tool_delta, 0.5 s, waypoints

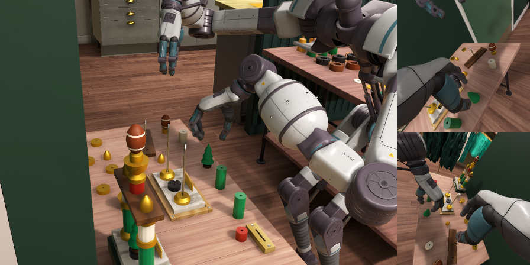R -66 403 1208, 0 100 0, -18 0 -98, 47, tips 21 24 153, 34 91 155, 9 92 155. L 75 577 1087, 0 100 0, 99 0 -11, 46, tips 21 -25 153, 34 -92 155, 9 -91 154. Base. Camera 698, 3 47 88, 100 -6 0

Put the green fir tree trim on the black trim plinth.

R500500500500500500501t500500500i500499500m500499500 L500498573500500500501t500500500i500500499m500499501 B500500500
